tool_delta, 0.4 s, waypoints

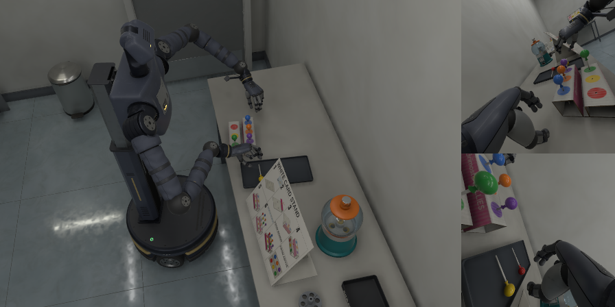R 19 1581 1235, 60 76 -27, 73 -38 57, 42, tips 15 19 124, 23 76 126, 6 75 126, -10 40 66, -21 39 59. L 31 1619 1614, 10 92 -39, -55 38 75, 42, tips 15 -18 124, 23 -76 125, 7 -75 125, -10 -40 66, -21 -39 59. Base. Camera 2453, -4 78 63, 100 6 0

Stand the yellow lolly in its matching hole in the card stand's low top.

R480487551524545500501t500500500i500500500m500500500r500500499l501500500 L500500500500500500499t500500500i500499500r500500500l500501500 B500500500
